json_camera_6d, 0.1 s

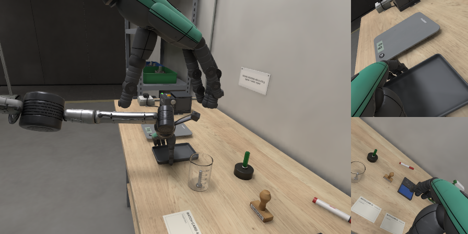R -12 -27 295, -6 93 36, 94 -6 32, 96, tips 15 -12 123, 21 106 124, 4 106 125, -13 107 122, -28 104 102. L -18 138 784, 14 90 42, 29 37 -88, 96, tips -1 11 121, 23 -111 120, 4 -110 122, -13 -109 119, -29 -107 101. Camera 432, 6 -93 -37
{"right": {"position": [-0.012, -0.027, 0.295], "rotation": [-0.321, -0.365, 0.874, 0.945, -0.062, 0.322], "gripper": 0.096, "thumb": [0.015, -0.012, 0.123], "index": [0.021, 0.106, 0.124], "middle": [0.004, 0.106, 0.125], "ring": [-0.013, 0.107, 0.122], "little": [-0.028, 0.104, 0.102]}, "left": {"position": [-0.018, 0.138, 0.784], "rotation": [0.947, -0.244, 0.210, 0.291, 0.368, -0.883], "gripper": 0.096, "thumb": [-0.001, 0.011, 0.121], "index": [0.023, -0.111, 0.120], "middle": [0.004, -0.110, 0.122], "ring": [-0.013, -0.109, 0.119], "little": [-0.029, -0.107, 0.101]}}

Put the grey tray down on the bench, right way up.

{"right": {"position": [-0.012, -0.027, 0.295], "rotation": [-0.321, -0.366, 0.874, 0.945, -0.062, 0.322], "gripper": 0.096, "thumb": [0.015, -0.012, 0.123], "index": [0.021, 0.106, 0.124], "middle": [0.004, 0.106, 0.125], "ring": [-0.013, 0.107, 0.122], "little": [-0.028, 0.104, 0.102]}, "left": {"position": [-0.018, 0.142, 0.786], "rotation": [0.947, -0.245, 0.208, 0.289, 0.370, -0.883], "gripper": 0.091, "thumb": [0.001, -0.020, 0.125], "index": [0.022, -0.098, 0.123], "middle": [0.004, -0.100, 0.124], "ring": [-0.012, -0.098, 0.122], "little": [-0.029, -0.108, 0.100]}}
